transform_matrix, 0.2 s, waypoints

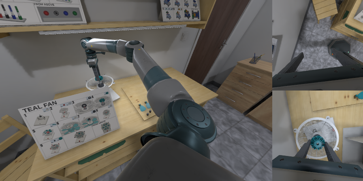R 739 -436 197, -1 0 -100, -72 69 0, 60. L 378 533 385, 0 0 -100, 0 -100 0, 128. Base. Head -56 40. Camera 103 -69 606, 43 -63 -64, -83 -56 0
right matrix: -0.691 -0.723 -0.005 0.739 -0.723 0.691 -0.002 -0.436 0.005 0.002 -1.000 0.197; gripper: 0.060
left matrix: 1.000 0.001 -0.002 0.378 0.001 -1.000 -0.001 0.533 -0.002 0.001 -1.000 0.385; gripper: 0.128
base: 0.000 0.000 0.000
head: -0.971 0.699

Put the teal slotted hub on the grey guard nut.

right matrix: -0.712 -0.702 -0.008 0.741 -0.702 0.712 -0.002 -0.435 0.007 0.004 -1.000 0.190; gripper: 0.050
left matrix: 1.000 0.001 -0.003 0.378 0.001 -1.000 -0.001 0.533 -0.003 0.001 -1.000 0.385
